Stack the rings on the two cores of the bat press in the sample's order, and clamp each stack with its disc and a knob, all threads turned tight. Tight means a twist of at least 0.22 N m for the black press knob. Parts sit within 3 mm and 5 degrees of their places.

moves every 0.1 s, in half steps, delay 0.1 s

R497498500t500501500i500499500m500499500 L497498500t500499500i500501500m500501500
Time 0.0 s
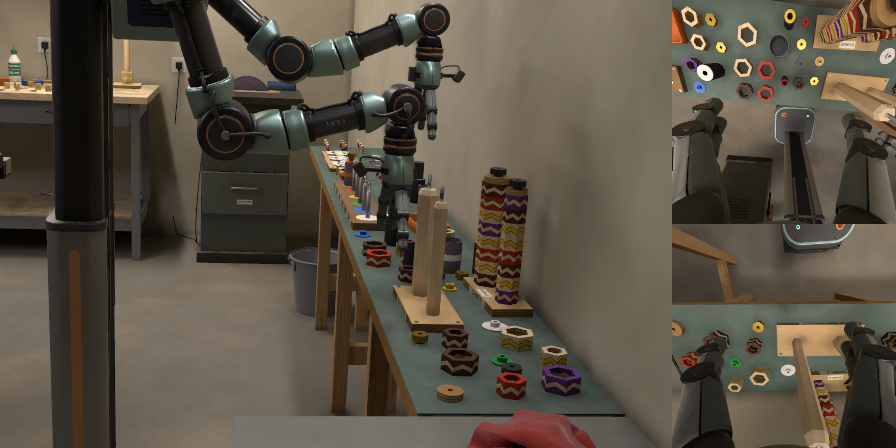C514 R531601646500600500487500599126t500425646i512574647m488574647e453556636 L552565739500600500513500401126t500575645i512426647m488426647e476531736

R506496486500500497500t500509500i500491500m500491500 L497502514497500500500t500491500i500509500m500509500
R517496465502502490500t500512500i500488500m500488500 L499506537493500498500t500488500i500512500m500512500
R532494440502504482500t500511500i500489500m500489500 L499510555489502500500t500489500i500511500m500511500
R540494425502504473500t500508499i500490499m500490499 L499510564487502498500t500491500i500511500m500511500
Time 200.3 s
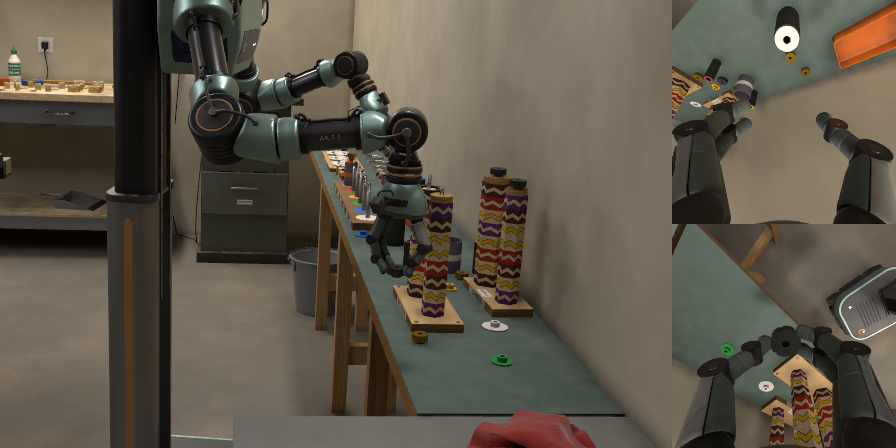C514 R531608615500600499420500560025t500479645i512521646m488521646e453555629 L542586801551582474544501590073t500545645i512456647m488455646e444565846

B485536426
B486533433
B487529439
B490524450
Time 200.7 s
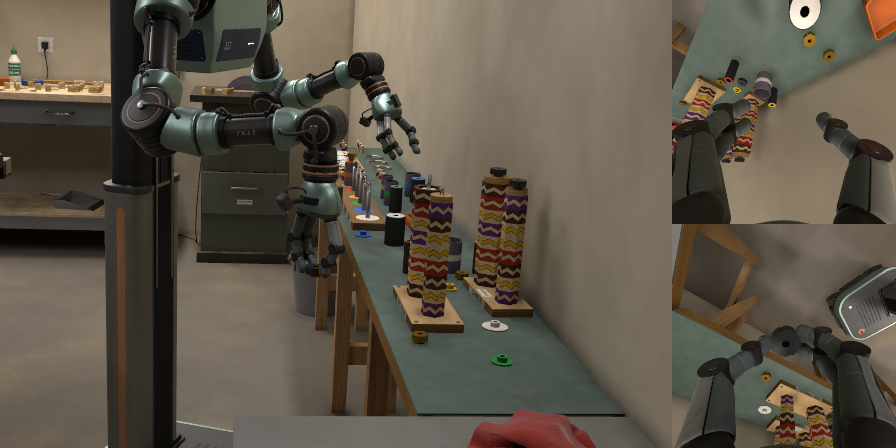C514 R493608611500600499437500578025t500479645i512521646m488521646e423555641 L548586789544582462564501577073t500545645i512456647m488455646e461565855

B492518461
B494513473
B496506486
hold
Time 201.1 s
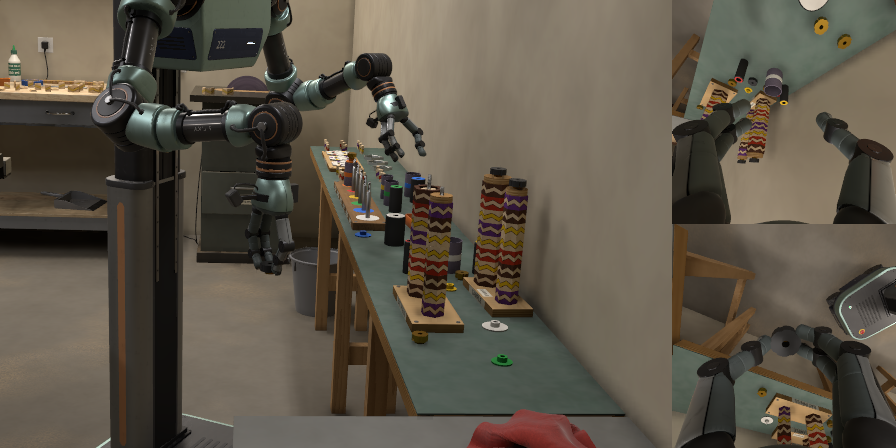C514 R476608612500600499445500584025t500479645i512521646m488521646e408555650 L549586783539582458572501570073t500545645i512456647m488455646e471565858

hold
hold
hold
hold
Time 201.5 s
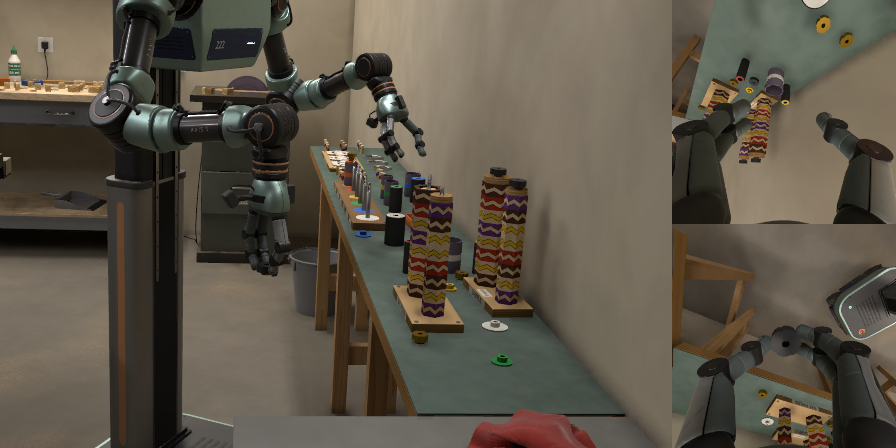C514 R476608611500600499445500584025t500479645i512521646m488521646e407555651 L549586782539582458572501570073t500545645i512456647m488455646e471565858

R501496504 L500500508
R521490511499498499500 L506512527503500503500
R544482521500496497500 L514526553505498506500
R570472531500496494500 L523538577510498510500
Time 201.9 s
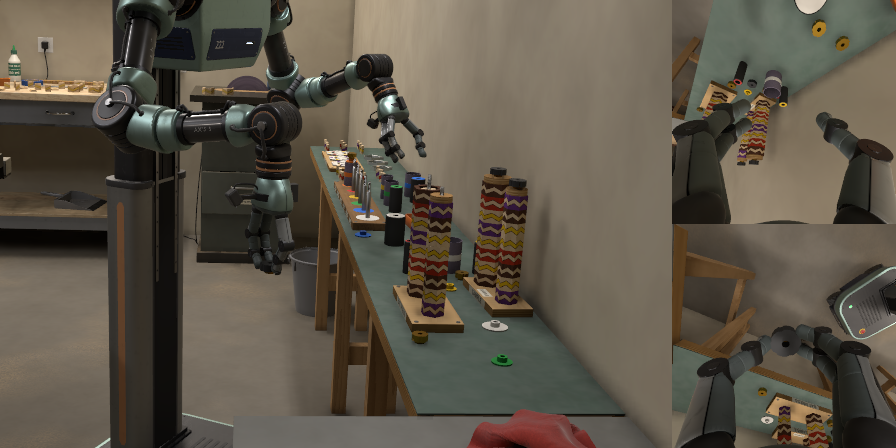C514 R477608612500600499445501584025t500479645i512521646m488521646e408556651 L550587784539582459572501570073t500545645i512456647m488455646e472563861

R584466537499494493500 L528546594514498512500
R589462537497492494500 L529550602515496513500
R589460534499490496500 L527548603515496513500
R587460532499490496500 L525544600516494515500
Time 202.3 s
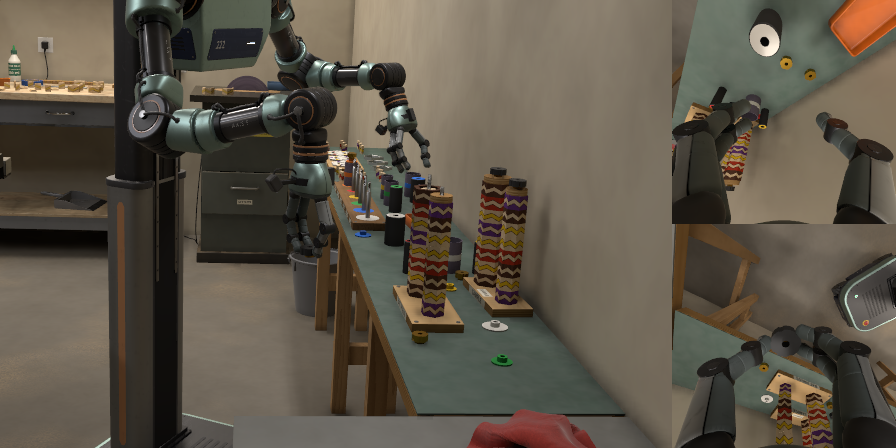C514 R496601619504600499441503581025t500479645i512521646m488521646e423559657 L556597805532589468570501571073t500545645i512456647m488455646e478548876

R585458530497490494500 L523542599518494516500
R585456530499490496500 L523542599518496516500
R587450532499490496500 L522542603518496516500
R582450536499490499500 L519544603515494516500
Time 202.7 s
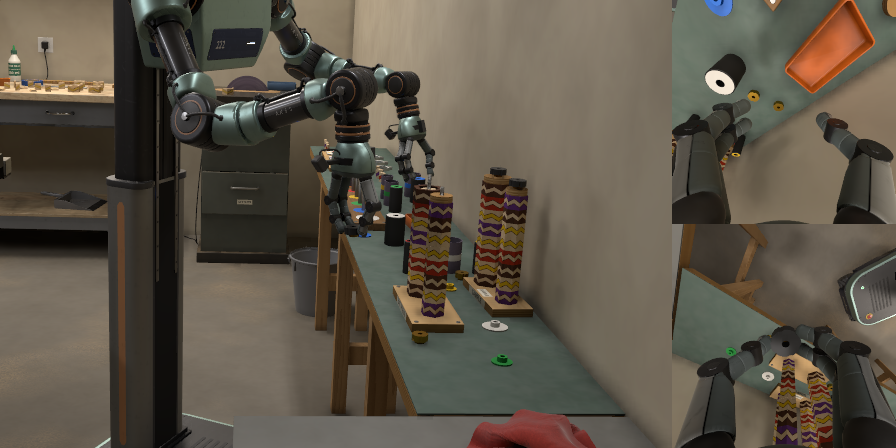C514 R514592625507600499435506576025t500479645i512521646m488521646e441557663 L562607825522596480568500574073t500545645i512456647m488455646e482541879

R579450538499488499500 L517542601514494515500
R578450543499488499500 L516544602514494515500
R576448547499488499500 L516546602512494513500
R572452554499488501500 L515548601511496512500
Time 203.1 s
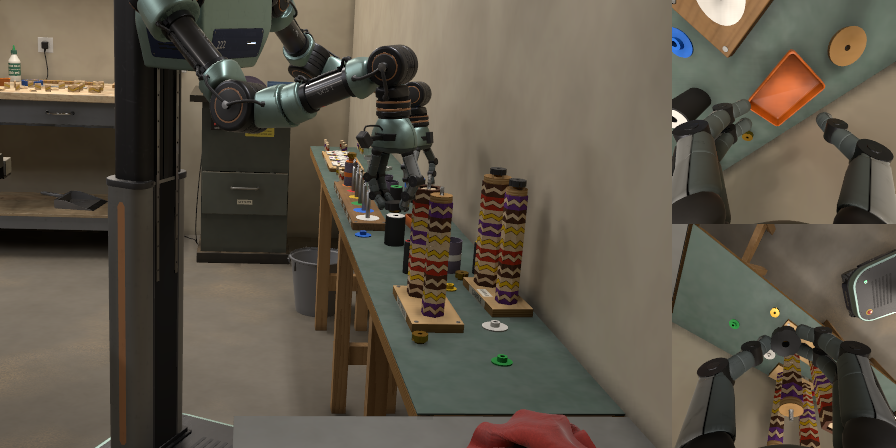C514 R532582633508600498429507570025t500479645i512521646m488521646e458550669 L566617847512599490565500576073t500545645i512456647m488455646e484542878

R570454561500488503500 L513552600511496512500
R565460568500488503500 L513560594510494510500
R560466570500488506500 L511568582510494510500
R548480570500488506500 L508572558508496509500
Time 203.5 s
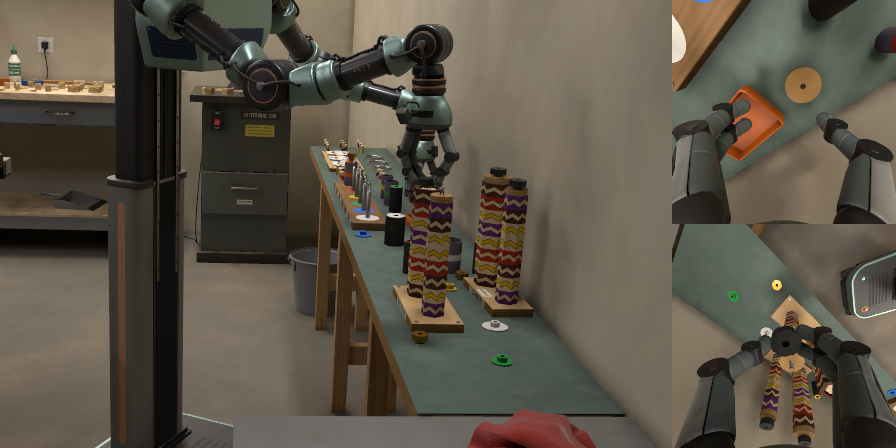C514 R546574646506600498423505564025t500479645i512521646m488521646e472539677 L569629867504600496562501579073t500545645i512456647m488455646e489547871

R537490561501488507500 L502572531505498506500
R521508540503492506500 L498560510
R509516522501494504500 L497542500
R498516507 L499520499
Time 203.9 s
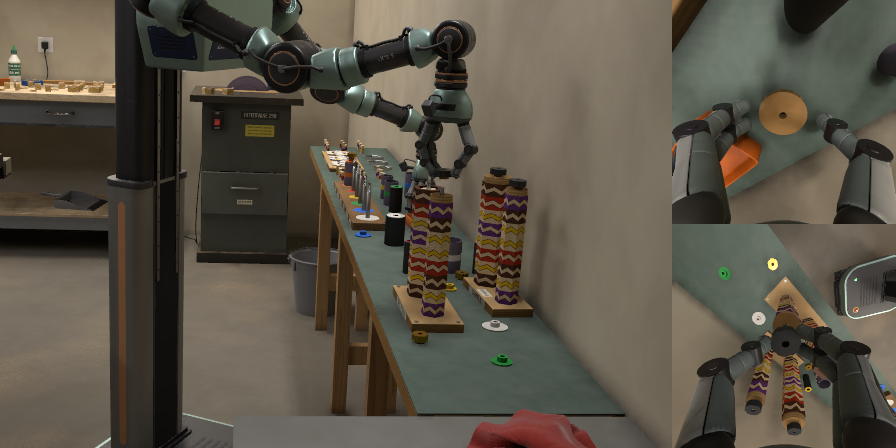C514 R554573657500600499419501558025t500479645i512521646m488521646e480531683 L570643874499600499561502579073t500545645i512456647m488455646e498552859

hold
hold
hold
hold
R497498500
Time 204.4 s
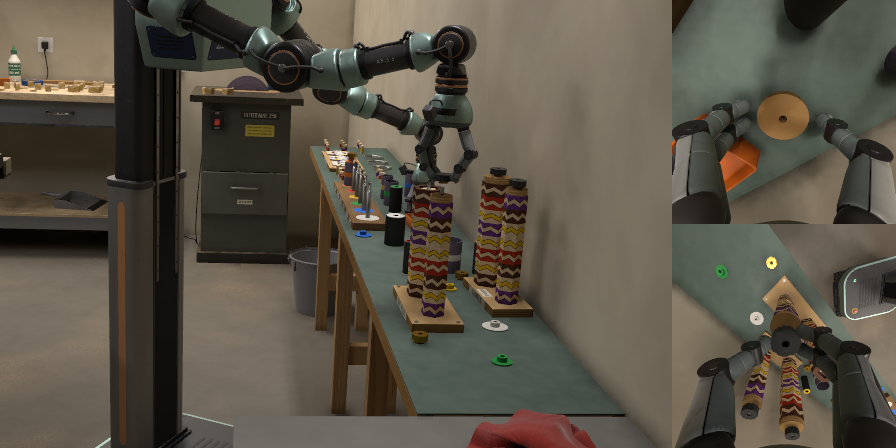C514 R554575657500600499418501558025t500479645i512521646m488521646e480530684 L571644873500600499561501579073t500545645i512455646m488455646e500552856

R496498498
Lm500501500
R496498498 Lt500501501
R496498498
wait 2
R496502498 Lt500492500i500509500m500509500
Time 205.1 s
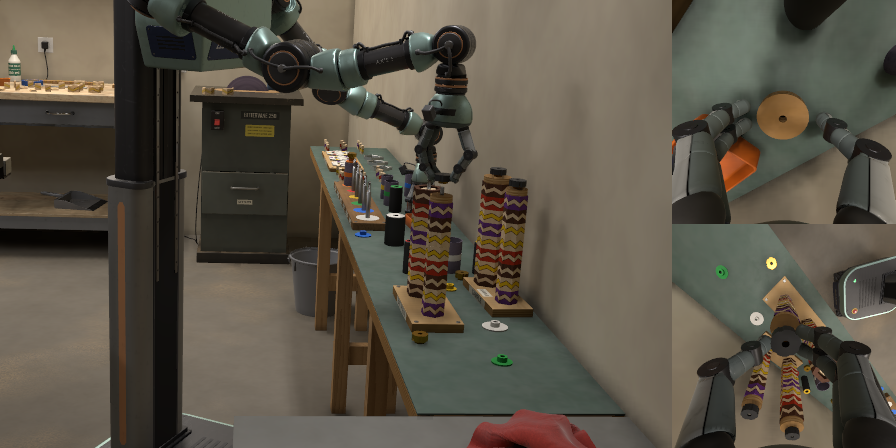C514 R554575657500600499418501558025t500479645i512521646m488521646e480530684 L571644873500600499561500579073t500545646i512455646m488455646e500552856

R496504498501498501500 L497502500503500500500t500489499i500512500m500512500
R496504498 Li500512500m500512500
Lt500497499i500502500m500502500
Lt500490498i500508499m500510499
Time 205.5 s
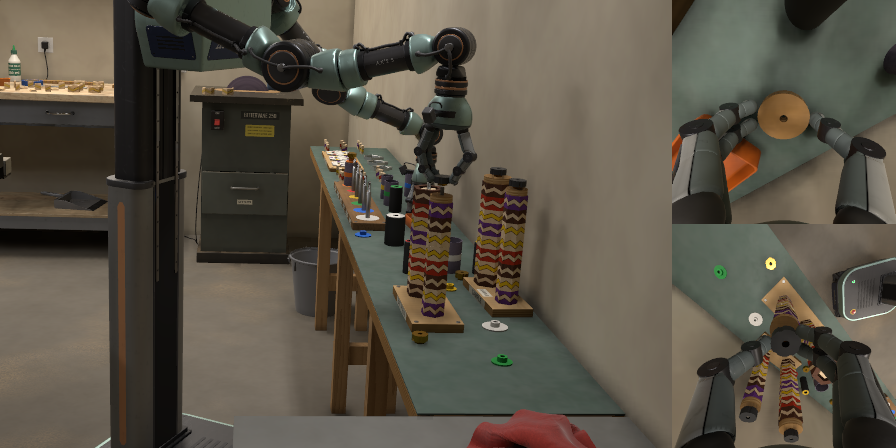C514 R554576657499600500418500557025t500479645i512521646m488521646e480530684 L570644873500600500561500579055t500536645i512464646m488463646e500552856

Lt500480495i500516497m500518497
L497502503t500473492i500522495m500524495
Lt500478494i500520496
Li500521496m500521496
Lt500480494i500519496m500519496
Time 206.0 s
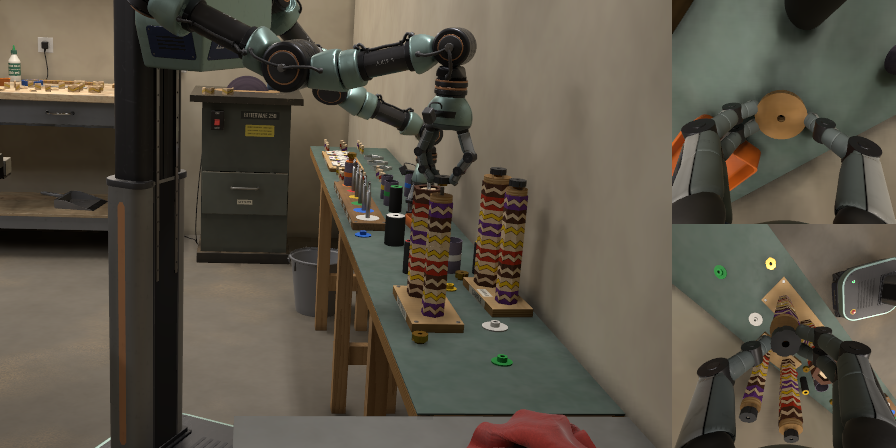C514 R554576657499600500418500557025t500479645i512521646m488521646e480530684 L570644873499600500561500579046t500530644i512467646m488467646e500552856

Lt500482495i500518497m500518497
Lt500483495i500516497m500516497
Lt500484496m500515498
Li500515498
Lt500485497
R499500501500502500500 Lt500485496m500514498
R499502501499502499500 Li500514498
R499504501 Lt500486497i500513498m500513498
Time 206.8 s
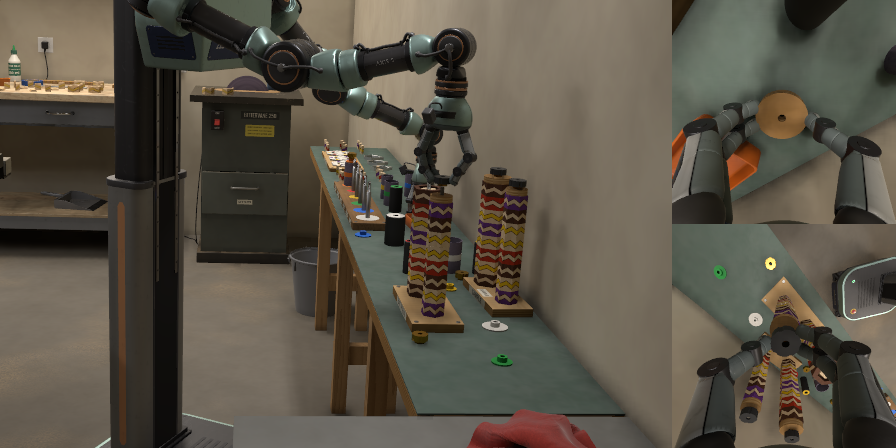C514 R554576657499600500418500557025t500479645i512521646m488521646e480530684 L570644873500600500561500579047t500531645i512467646m488467646e500552856

R499508501 Lm500512498
R499512501 Lt500487497i500512498
R497516500
hold
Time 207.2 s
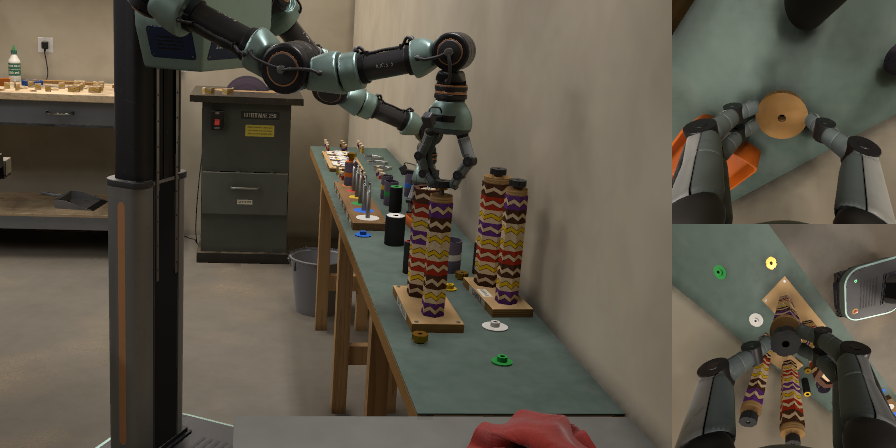C514 R554578657500600499418500558025t500479645i512521646m488521646e480531684 L571644873500600500561500579047t500531645i512467646m488467646e500552856

R497504500 Lm500511498
hold
hold
R499500501500512500500
R497500500500528500500
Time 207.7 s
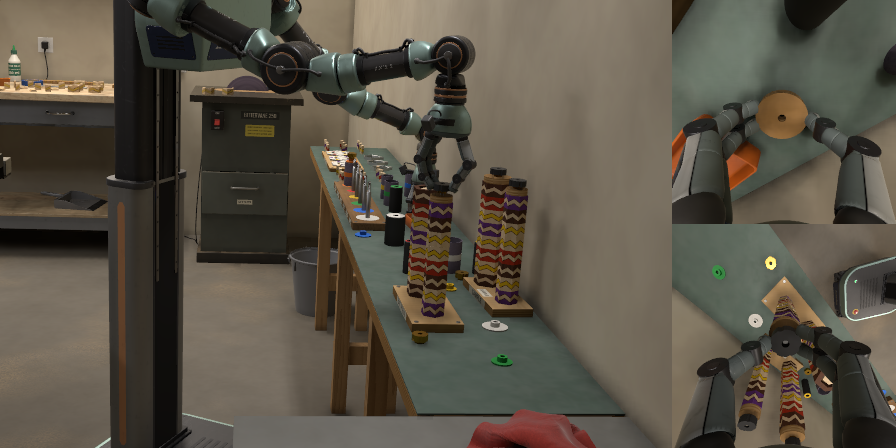C514 R554579657500600499418500558025t500479645i512521646m488521646e479531684 L571644873500600500561500579047t500531645i512467646m488467646e500552856

R497500500500562500500
R497500500500594500500m500491497
R496500501500612500500
R496500501500614500500
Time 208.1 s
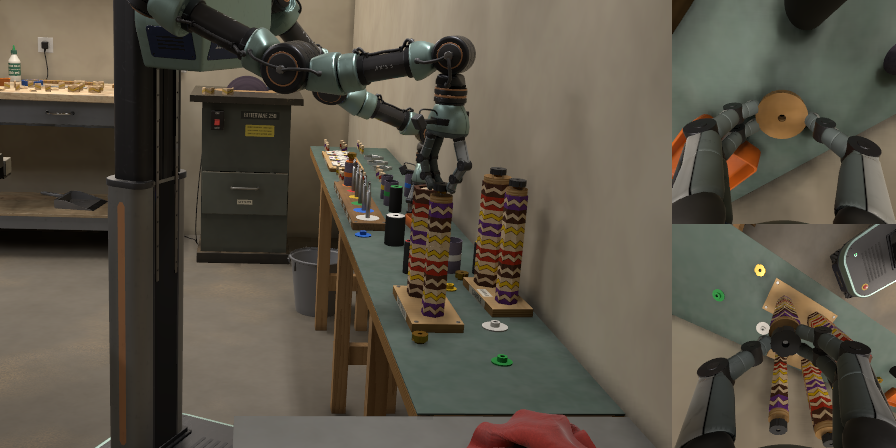C514 R554579657500600500440500580025t500479645i512521646m488521646e479531684 L571644873500600500561500579047t500531645i512467646m488467646e500552856

R496500501500614500500
R496498501499616499500
R496500501499614499500
R496500501500616500500
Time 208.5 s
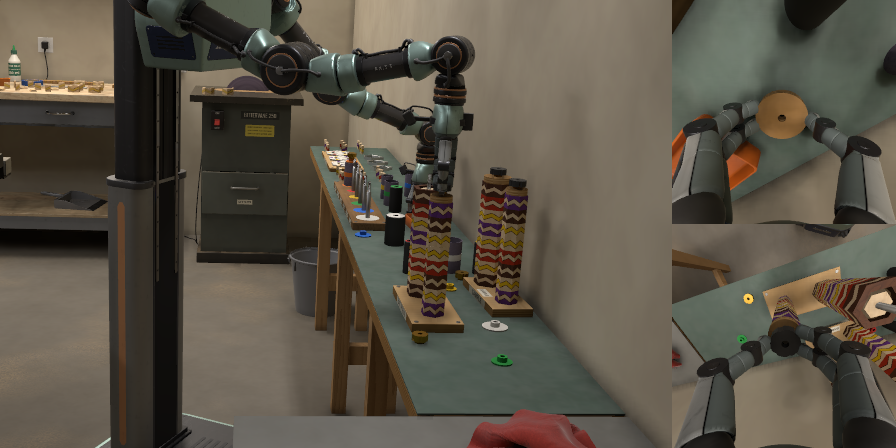C514 R553579657500600500516500599025t500478645i512520646m488521646e479532684 L571644873500600500561500579047t500531645i512467646m488467646e500552856

R496498501500616500500
R496498501500612500500
R497500503500616500500
R497500503500614500500
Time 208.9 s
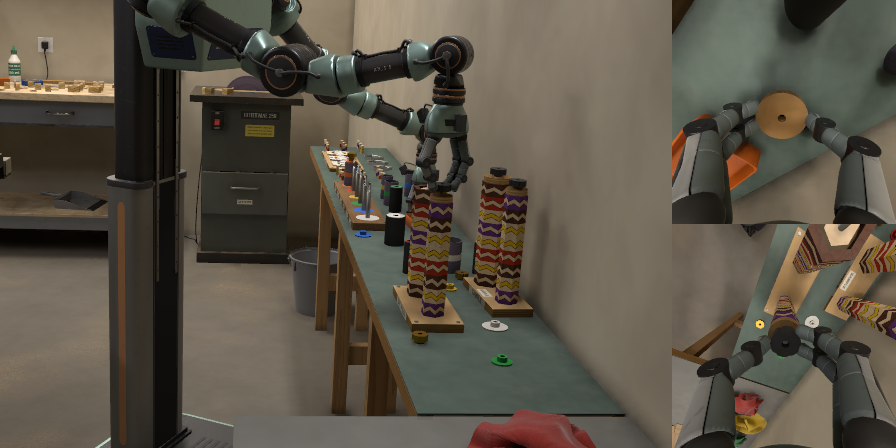C514 R553579657500600500583500556025t500479645i512520646m488521646e479533684 L571644873500600500561500579047t500531645i512467646m488467646e500552856

R497498503500614500500
R497500503500614500500
R497500503500616500500
R497500503500614500500
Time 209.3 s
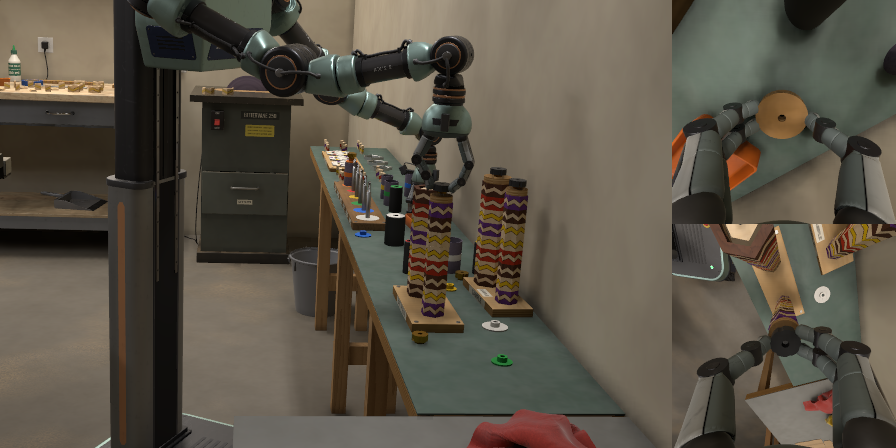C514 R553579657500600500595500468025t500479645i512520646m488521646e479533684 L571644873500600500561500579047t500531645i512467646m488467646e500552856

R497500503500612500500
R499500501500616500500
R499500501500612500500
R499500501500614500500
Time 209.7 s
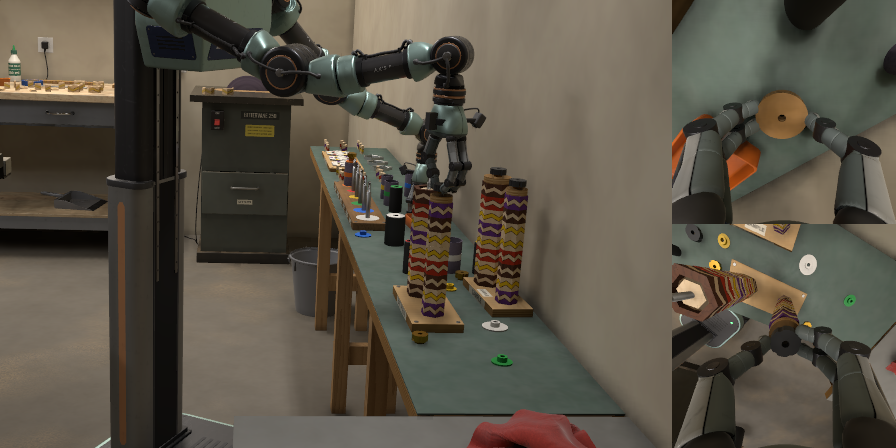C514 R553579657500600500542500409025t500479645i512520646m488521646e479532684 L571644873500600500561500579047t500531645i512467646m488467646e500552856

R499500501500614500500
R499500501500616500500
R499500501500612500500
R499500501500616500500
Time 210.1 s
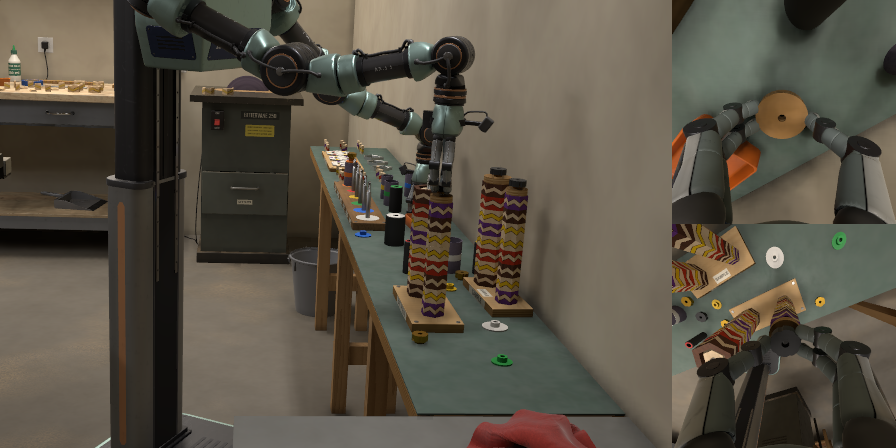C514 R554579657500600500473500404025t500479645i512520646m488521646e479532684 L571644873500600500561500579047t500531645i512467646m488467646e500552856

R497500500500616500500
R497500500500616500500
R497500500500614500500
R497500500500608500500
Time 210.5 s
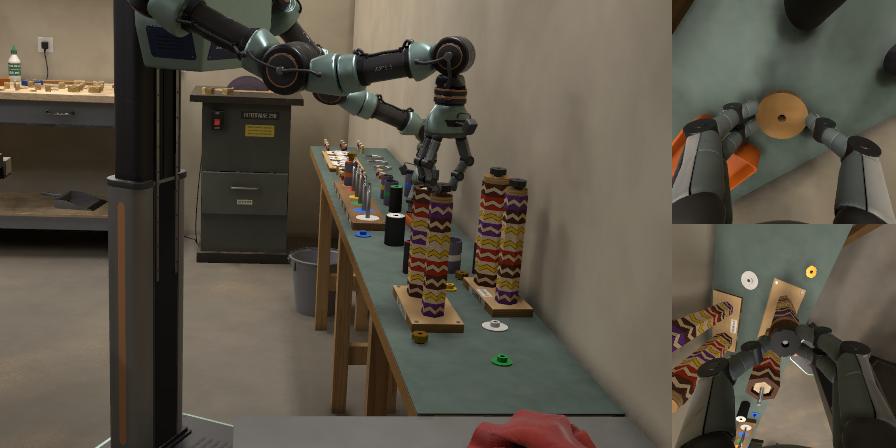C514 R554579657500600500407500463025t500478645i512520646m488521646e479531684 L571644873500600500561500579047t500531645i512467646m488467646e500552856

R497500500500570500500
R499498501500528500500
hold
hold
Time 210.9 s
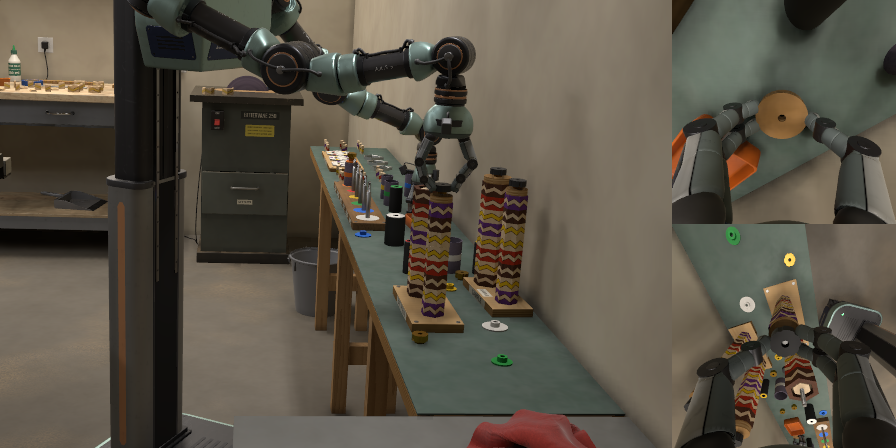C514 R554579657500600500401500514025t500478645i512520646m488521646e479531684 L571644873500600500561500579047t500531645i512467646m488467646e500552856

R499500501500496500500t500508498i500495499m500493498
R499500501500492500500t500503499i500498499m500498499
R499500501499488499500t500499500i500501500m500501500
R499500501499478499500t500498500i500502500m500502500
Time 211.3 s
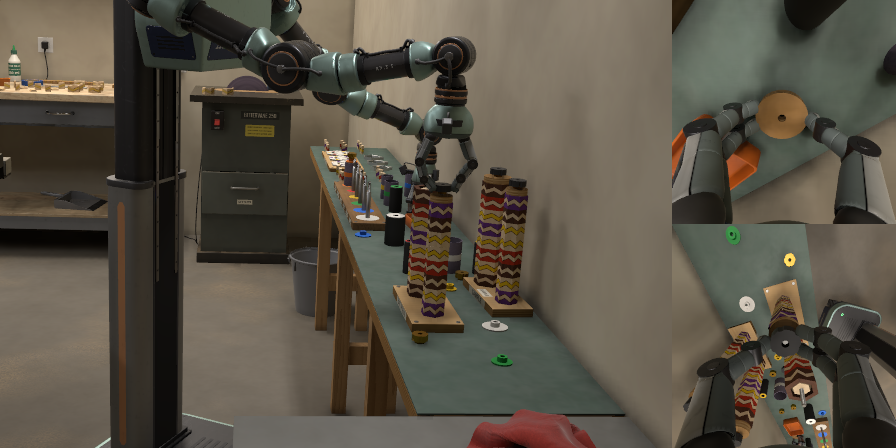C514 R554579657499600500401499512025t500478645i512521646m488521646e480531684 L571644873500600500561500579047t500531645i512467646m488467646e500552856

R497500503500442500500t500496500i500503500m500503500
R496498501500408500500t500496500i500503500m500504500
R497498500500390500500
R497498500500386500500i500502500m500502500
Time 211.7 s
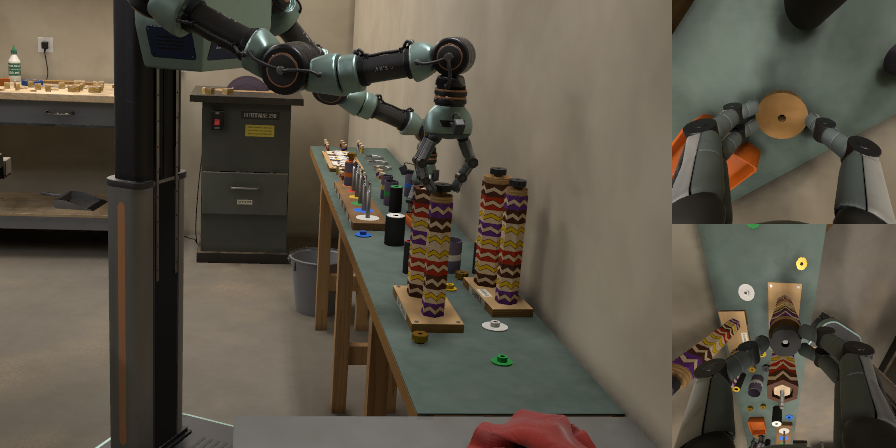C514 R554580657500600500402500483031t500475645i512524646m488523646e479532684 L571644873500600500561500579047t500531645i512467646m488467646e500552856

R496496501500386500500t500499500
R496496501500384500500t500499500
R496498501500384500500i500501500m500501500
R496498501500386500500
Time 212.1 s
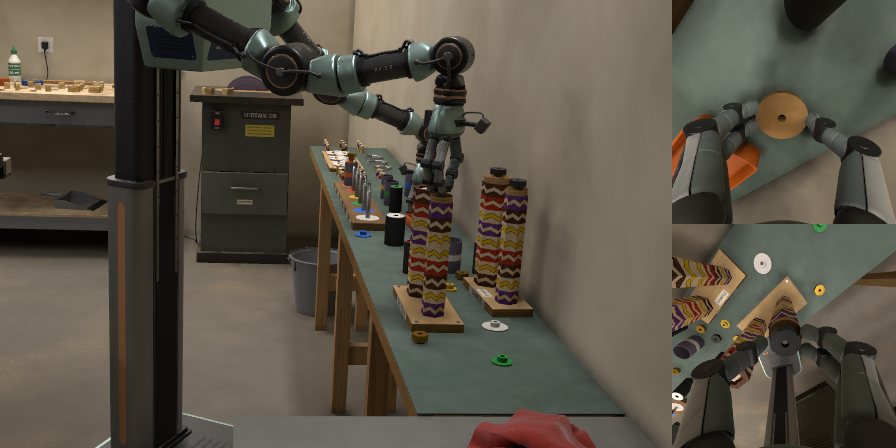C514 R554580657500600500454500411036t500473645i512526646m488526646e479532684 L571644873500600500561500579047t500531645i512467646m488467646e500552856

R496498501500386500500
R496498501500386500500
R497498500500386500500
R497498500500386500500
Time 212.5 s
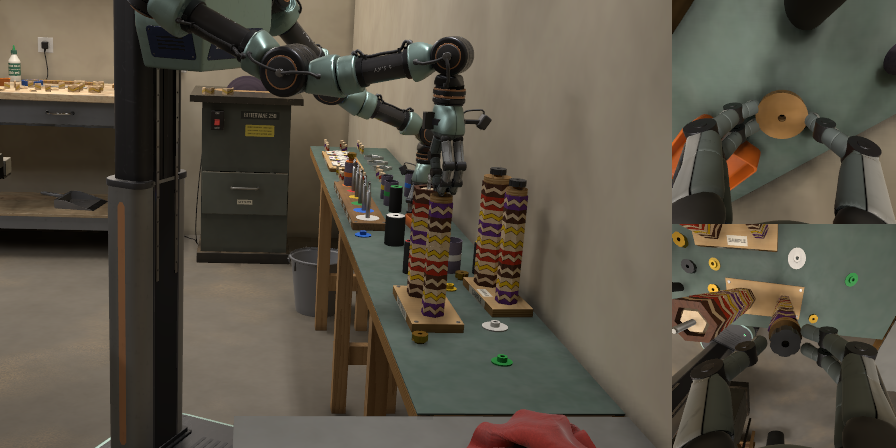C514 R553580657500600500534500406037t500472645i512526646m488526646e479533684 L571644873500600500561500579047t500531645i512467646m488467646e500552856

R497498500500382500500
R497498500500384500500
R496498498500386500500
R496498498500384500500
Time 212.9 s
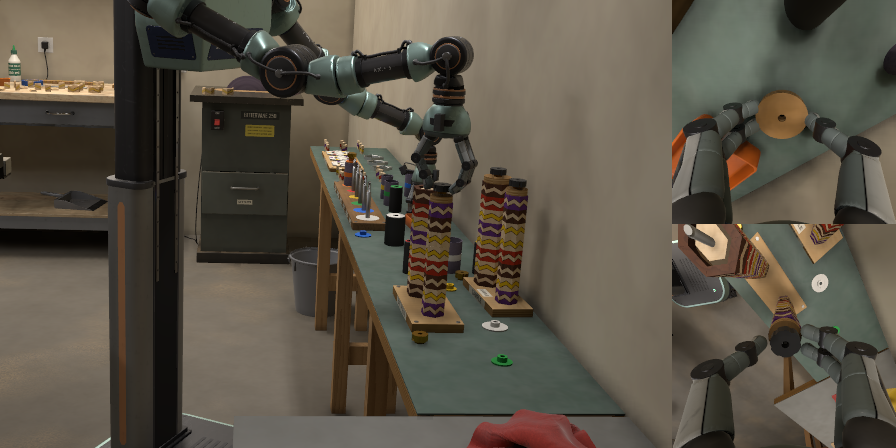C514 R553580657500600500592500460037t500472645i512526646m488527646e479533684 L571644873500600500561500579047t500531645i512467646m488467646e500552856

R497498500500386500500
R499498499500382500500
R499498499499386501500
R497498500499386501500
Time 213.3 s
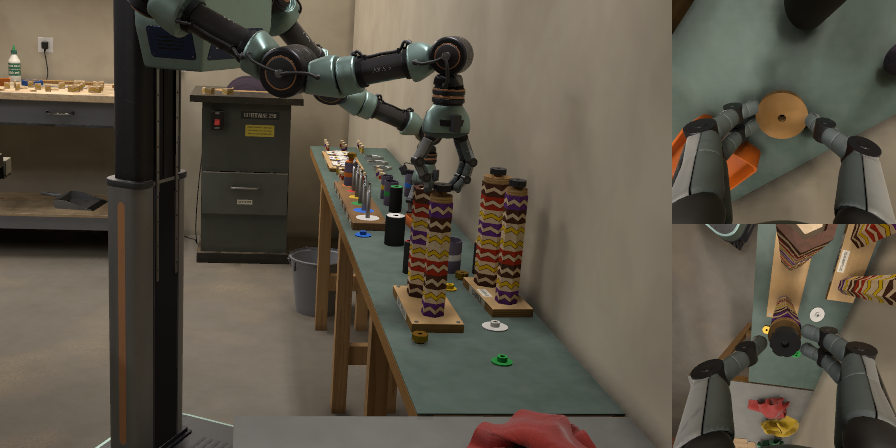C514 R553579657500600500591500541037t500472645i512526646m488527646e479533684 L571644873500600500561500579047t500531645i512467646m488467646e500552856

R499496501500384500500
R499496501501384501500
R500498500500386500500
R500498500500386500500
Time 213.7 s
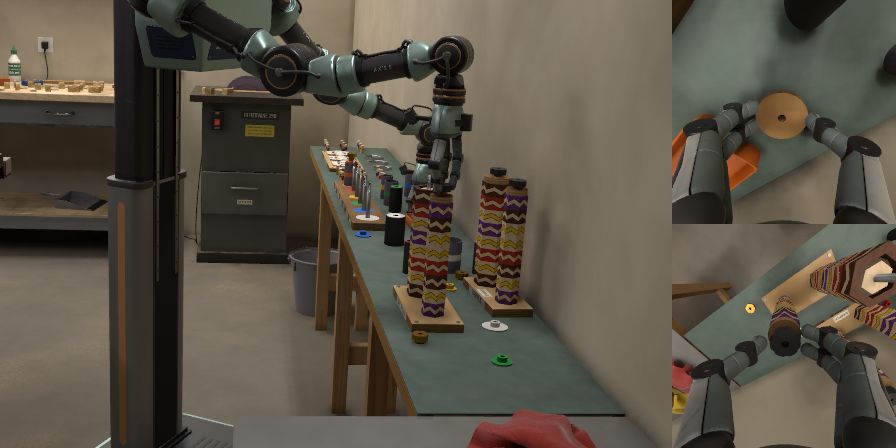C514 R553579657500600500532500595037t500472645i512526646m488527646e479532684 L571644873500600500561500579047t500531645i512467646m488467646e500552856

R499500501500384500500
R499498501500382500500
R497498503500384500500
R497498503500392500500
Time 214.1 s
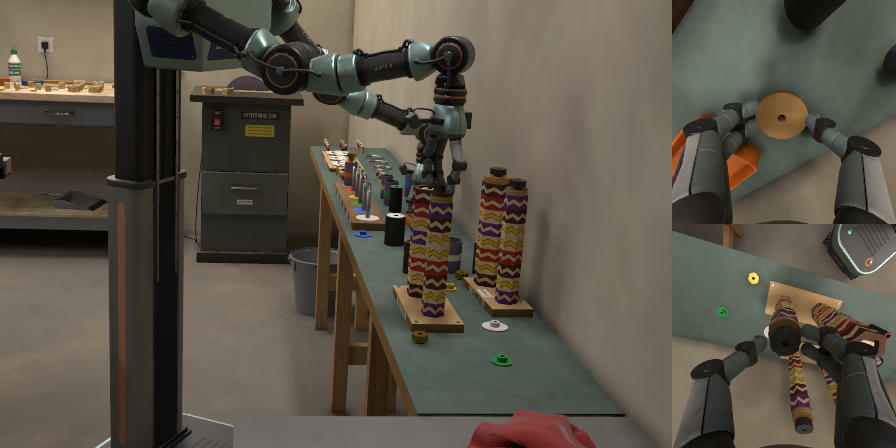C514 R554579657500600500462500593037t500472645i512526646m488527646e479532684 L571644873500600500561500579047t500531645i512467646m488467646e500552856

R499498501500430500500
R497498500500474500500
R497498500
hold
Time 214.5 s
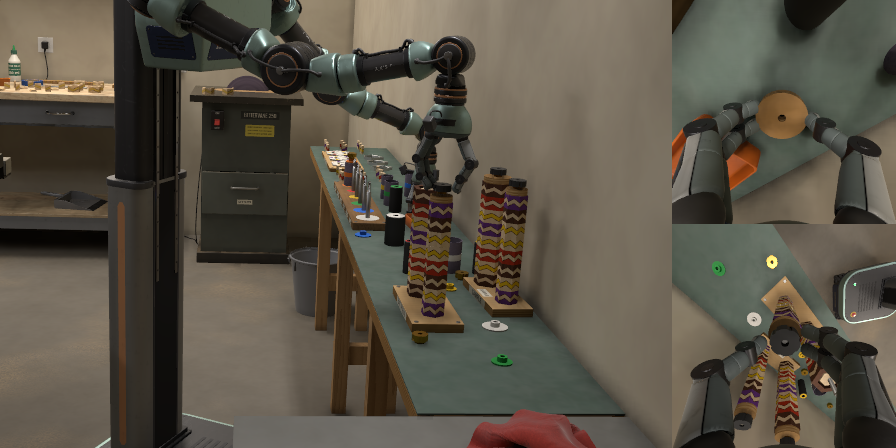C514 R554579657500600500415500553037t500472645i512526646m488527646e479532684 L571644873500600500561500579047t500531645i512467646m488467646e500552856

Rt500504500i500497500m500497500
Ri500496500
R499498501500502500500t500504500i500496500
R499498501500504500500t500504500i500496500m500496500
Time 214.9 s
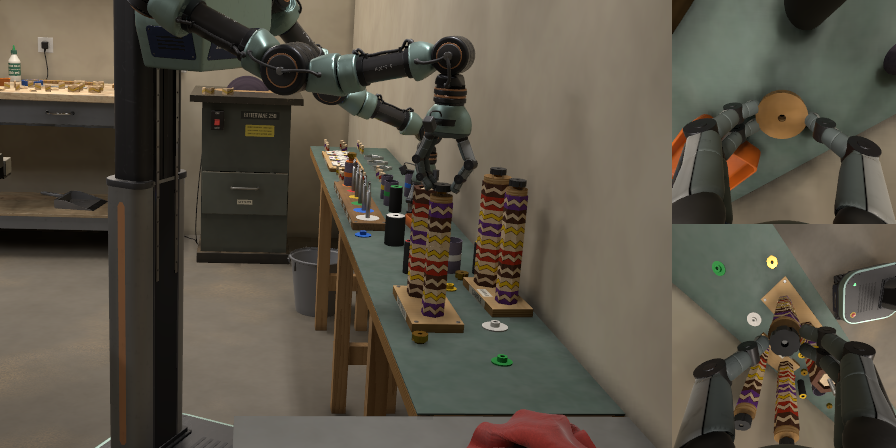C514 R554579657500600500416500554033t500475645i512525646m488525646e479532684 L571644873500600500561500579047t500531645i512467646m488467646e500552856

R499498501500506500500i500497500
R496498501500506500500t500499500
R496498501500506500500t500507498i500495499m500497499
R497498500500510500500t500515495i500490497m500492498
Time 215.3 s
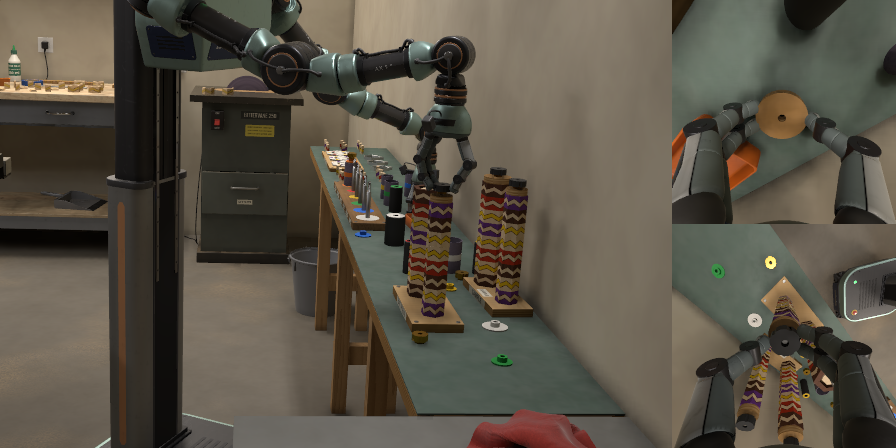C514 R554579657500600500418500557028t500476646i512522646m488522646e479531684 L571644873500600500561500579047t500531645i512467646m488467646e500552856

R497498500500520500500t500519493i500488496m500489497
R497498500500554500500t500516494i500489496
R496498501500590500500i500488496
R496498501500608500500t500514495i500489497
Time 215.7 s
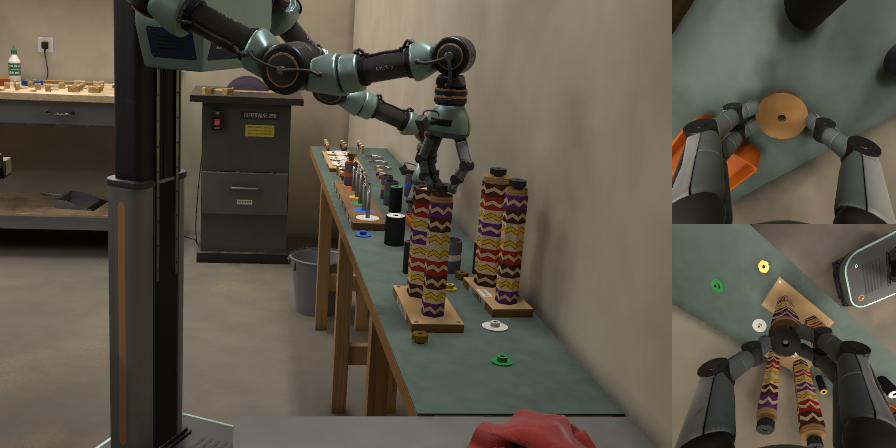C514 R554579657500600500437500577024t500479645i512521646m488521646e479531684 L571644873499600500561500579047t500531645i512467646m488467646e500552856

R496498501499614499500t500513496i500490497m500491498
R494498503499616499500t500512496i500491497m500492498
R494498503500616500500t500511496
R496498501500616500500t500511496i500492498m500493498
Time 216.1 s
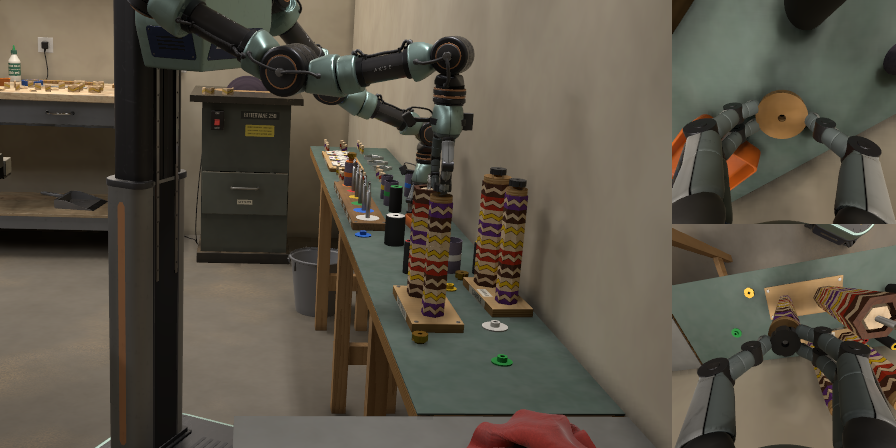C514 R553579657500600499502501600024t500479645i512520646m488521646e479532684 L571644873500600500561500579047t500531645i512467646m488467646e500552856

R496498501500614500500
R496498504500614500500m500494498
R496498504500616500500t500510497
R497498503500614500500i500493498
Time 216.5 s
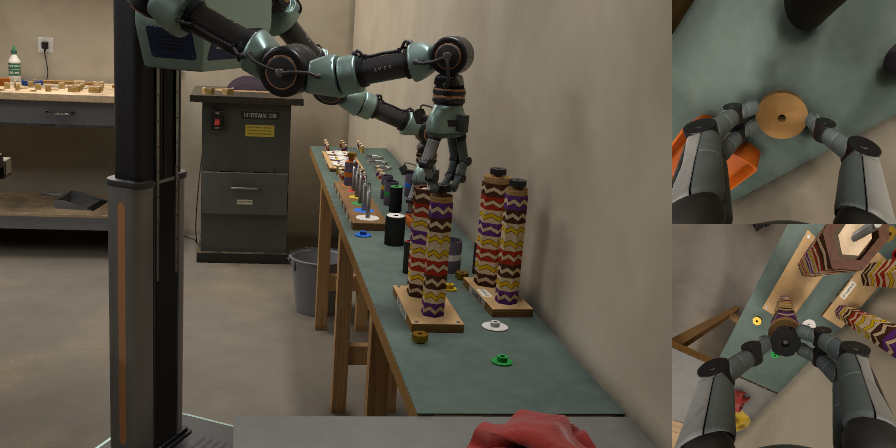C514 R553579657500600500581500559025t500479645i512521646m488521646e479532684 L571644873500600500561500579047t500531645i512467646m488467646e500552856

R497498503500616500500
R497498503500616500500
R497498503500616500500
R497498503499614499500t500509497
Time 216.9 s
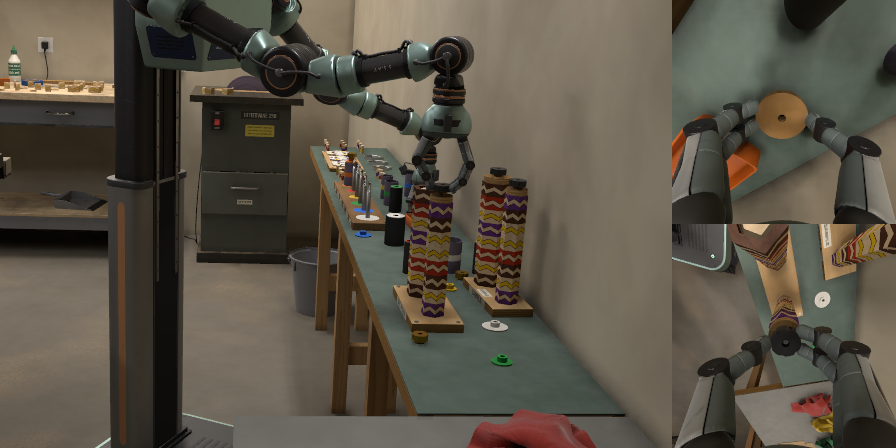C514 R553579657500600500598500480025t500479645i512521646m488521646e479532684 L571644873500600500561500579047t500531645i512467646m488467646e500552856

R498498504499614499500
R500498503500616500500
R499498501500614500500
R499498501500616500500
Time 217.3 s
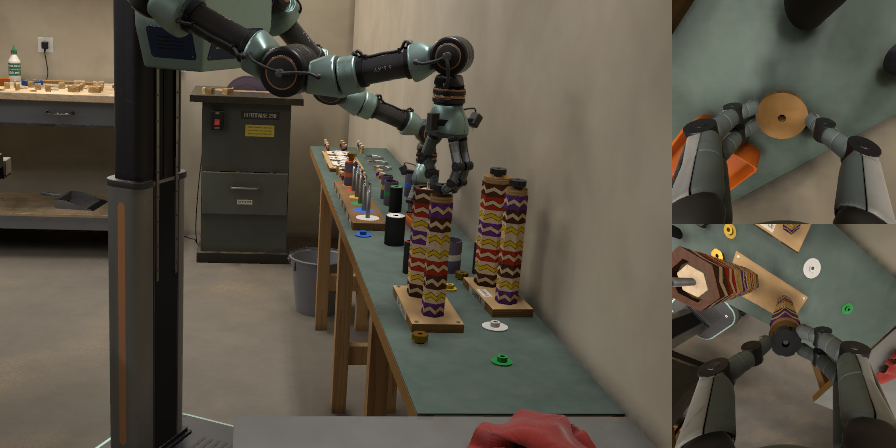C514 R553580657500600500553500415025t500479645i512521646m488521646e479533684 L571644873500600500561500579047t500531645i512467646m488467646e500552856

R499498501500618500500
R499498501500618500500
R499498501500614500500
R499498501499616499500
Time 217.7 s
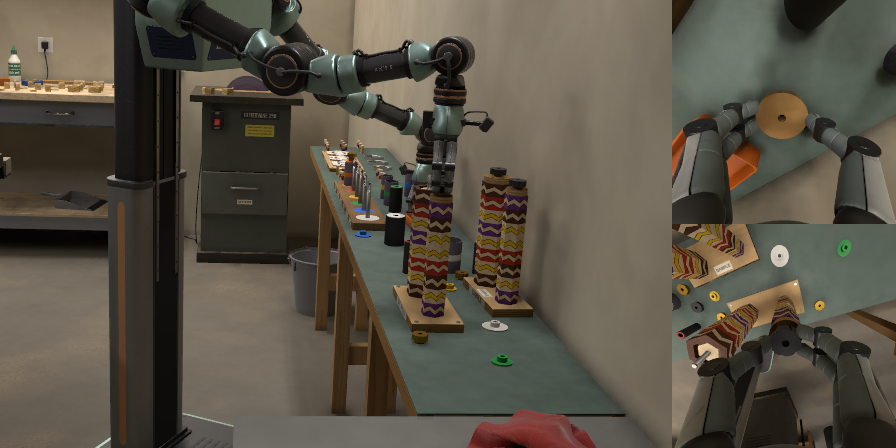C514 R554580657500600500473500404025t500479645i512521646m488521646e479532684 L571644873500600500561500579047t500531645i512467646m488467646e500552856

R497498500499614499500
R497498500500616500500
R497498500500614500500
R497498500500616500500
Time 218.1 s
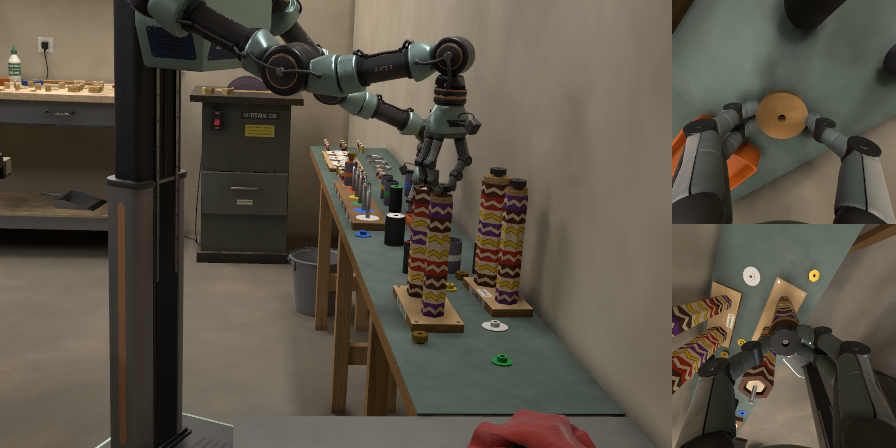C514 R554580657500600500412500453025t500479645i512521646m488521646e479532684 L571644873500600500561500579047t500531645i512467646m488467646e500552856

R497498500500610500500
R497498500500570500500
hold
R496498501500506500500
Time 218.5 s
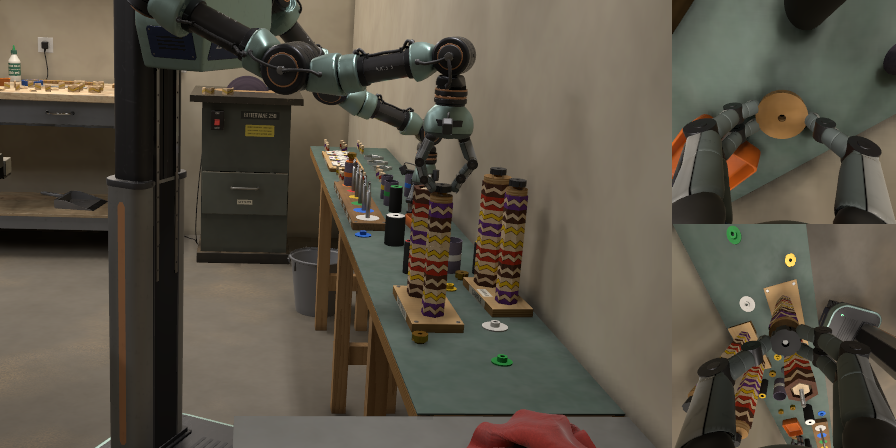C514 R554580657500600500401500511025t500479645i512521646m488521646e479531684 L571644873500600500561500579047t500531645i512467646m488467646e500552856

hold
hold
R496498501500496500500t500507498i500494499m500495499
R496498501500492500500t500502500i500498500m500498500
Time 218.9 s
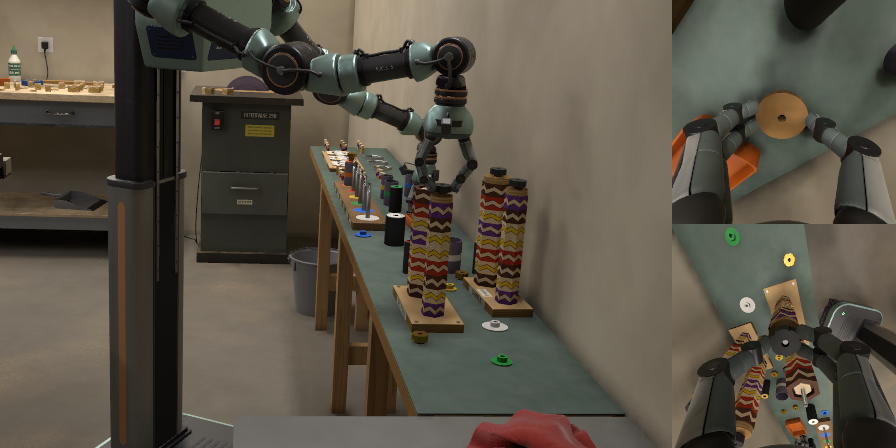C514 R554580657500600500401500514025t500479645i512521646m488521646e479531684 L571644873499600500561500579047t500531645i512467646m488467646e500552856

R496498501500488500500t500499500i500501500m500501500
R499498501500478500500t500498500i500502500m500503500
R499500501500444500500t500497500i500504500m500504500
R497498503500408500500t500497500i500504500m500504500
